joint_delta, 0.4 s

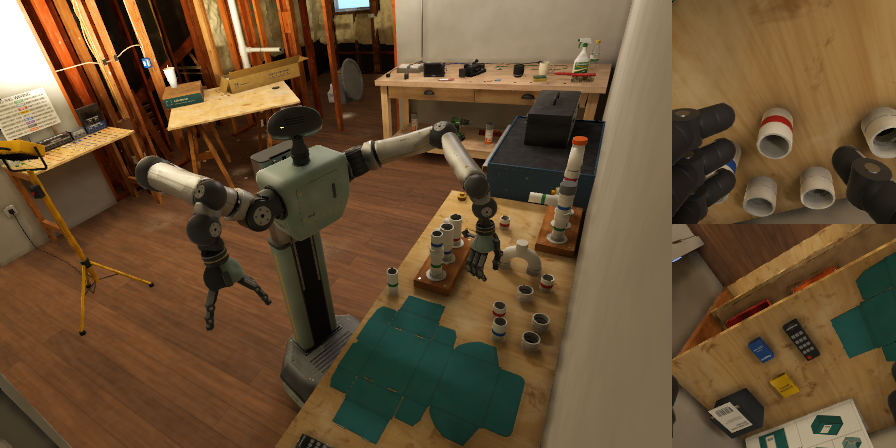R joints 11 135 -1 108 -74 42 31, 404 -497 400, 16 -1 -99, 14 99 1, 126, tips 0 -75 145, 23 74 147, 0 74 147, -23 74 147. L joints 114 38 -124 85 -62 16 36, 647 278 155, 17 -7 -98, 21 98 -3, 59, tips 0 39 145, 23 -38 146, 0 -38 147, -23 -38 147. Torso joints 710. Base. Camera 1164 -714 1102, -67 50 -55, 66 74 -13

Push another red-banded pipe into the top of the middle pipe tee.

R502500499501499500500500r500500500 L407419489350598503376501t500500500i500500500m500500500r500500500 B500500500
